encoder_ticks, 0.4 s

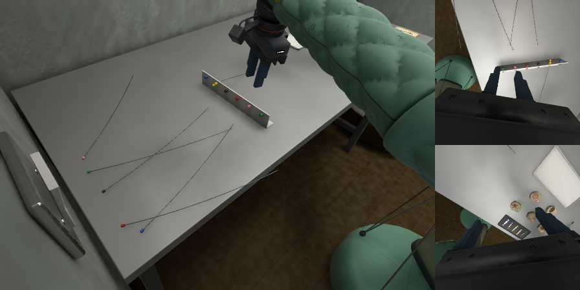R joints 35 128 -27 124 122 -85 12, 416 -613 252, 0 0 -100, 0 -100 0, 110. L joints 105 7 -90 82 103 -86 97, 767 -235 191, 6 -12 -99, 36 -92 13, 30. Torso joints 516. Camera 901 302 534, -7 -68 -73, -100 5 5
2451,3500,1739,3457,3440,1087,2187,110,3246,2126,1028,2987,3216,1067,3156,30,516

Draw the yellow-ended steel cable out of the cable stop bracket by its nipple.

2451,3499,1739,3458,3440,1087,2187,110,3221,2025,1007,2847,3183,1119,3202,30,517
